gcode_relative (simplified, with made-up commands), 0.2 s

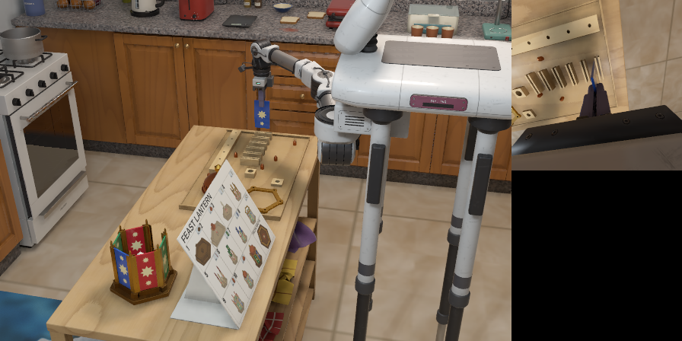R 605 -581 169, 0 -1 -100, 0 -100 1, 3. Base. Camera 53 1685 1181, 22 -84 -49, -97 -24 -2

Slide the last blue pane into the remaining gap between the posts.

G91 G1 X3.4 Y34.5 Z12.7 A0.2 B0.2 C-0.9 S0.0
